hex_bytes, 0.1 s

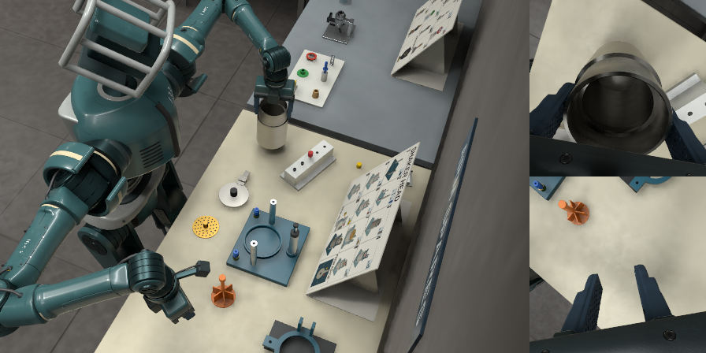R -132 1126 517, 22 96 14, 54 0 -84, 36. L 68 1274 1223, -1 100 0, 99 1 -13, 88. Base. Camera 2294, 3 79 61, 100 -3 0

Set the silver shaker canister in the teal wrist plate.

800800800800800800AC170181977F8028058844A9800800800
